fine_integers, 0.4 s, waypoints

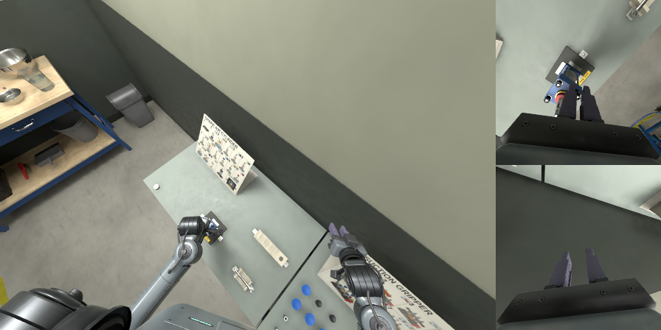R 363 -300 314, 71 0 -71, 0 100 -1, 30. L 225 222 170, 0 0 -100, -100 7 0, 13. Base. Head 15 64. Camera 220 16 992, 42 11 -90, 26 -97 0
36316,-30009,31408,-74,23571,-44,2970,22508,22168,16966,-21463,22938,24,1302,0,0,0,2622,11171

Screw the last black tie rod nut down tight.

36316,-30011,31406,-75,23572,-41,2970,22729,22416,16977,-24662,19484,3,802,-5,-10,-1,2638,11173
